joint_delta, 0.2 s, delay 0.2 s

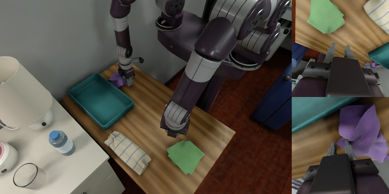R joints 23 18 85 77 -34 -1 24, 282 -281 22, 3 0 -100, -22 -98 -1, 30. L joints -5 36 30 91 11 35 20, 408 133 142, -20 -9 -98, 42 -91 0, 34. Torso joints 810. Base. Camera 706 275 790, -43 -42 -80, -68 73 -2

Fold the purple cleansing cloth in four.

R500506504489501500499500 B500500500
